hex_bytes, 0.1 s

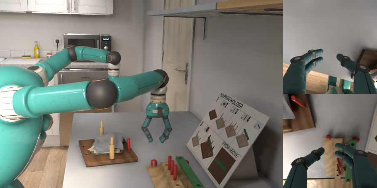R 70 437 1169, 0 100 0, 98 0 18, 26, tips 0 -22 146, 12 22 147, -12 20 147. L -137 415 1629, -1 100 0, 44 0 -90, 34, tips 0 26 146, 12 -25 147, -12 -25 146. Base. Camera 559, 1 22 98, 100 -3 0

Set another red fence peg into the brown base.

72A86A7EF800800800CA6800800800800800800800800800800800800800800800BAC800800800800800800800800800800800800
